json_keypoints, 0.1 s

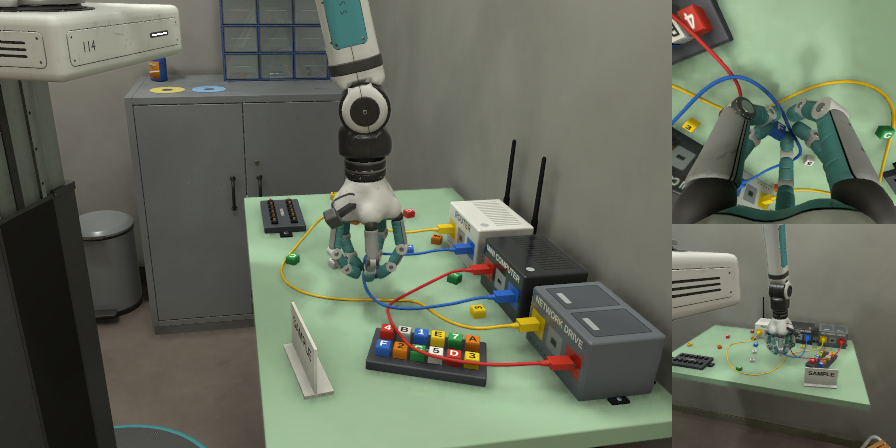R 523 61 52, 5 -1 -100, -33 95 -2, 23, tips 0 -18 144, 18 -6 143, 11 15 144, -9 19 145, -20 -9 145. Base. Camera 658 -753 472, -20 90 -39, 97 23 1
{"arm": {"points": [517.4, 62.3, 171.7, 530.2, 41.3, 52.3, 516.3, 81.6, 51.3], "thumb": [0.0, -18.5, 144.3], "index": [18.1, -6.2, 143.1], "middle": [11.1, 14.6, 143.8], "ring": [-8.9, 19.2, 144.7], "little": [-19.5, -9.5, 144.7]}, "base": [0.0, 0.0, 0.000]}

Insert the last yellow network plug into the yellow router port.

{"arm": {"points": [517.3, 62.9, 163.8, 529.7, 43.2, 44.4, 516.7, 81.0, 43.5], "thumb": [0.0, -19.5, 144.3], "index": [19.1, -6.2, 144.1], "middle": [10.1, 13.9, 142.6], "ring": [-10.1, 14.3, 143.5], "little": [-16.7, -5.1, 142.8]}, "base": [0.2, 0.1, 0.000]}
